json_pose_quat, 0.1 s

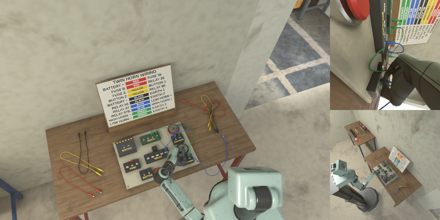R 516 -84 56, -6 -84 -54, 99 -13 8, 0, tips 20 45 128, 25 66 132, 8 54 76, -14 52 68. Base. Camera -64 308 1574, 52 -21 -83, -34 -94 3
{"arm": {"position": [0.516, -0.084, 0.056], "rotation": [0.342, 0.671, 0.565, -0.336], "gripper": 0.000, "thumb": [0.020, 0.045, 0.128], "index": [0.025, 0.066, 0.132], "middle": [0.008, 0.054, 0.076], "ring": [-0.014, 0.052, 0.068]}, "base": [0.000, 0.000, 0.000]}

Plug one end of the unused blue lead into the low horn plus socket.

{"arm": {"position": [0.514, -0.082, 0.047], "rotation": [0.339, 0.670, 0.568, -0.338], "thumb": [0.027, 0.066, 0.115], "index": [0.030, 0.044, 0.116]}}
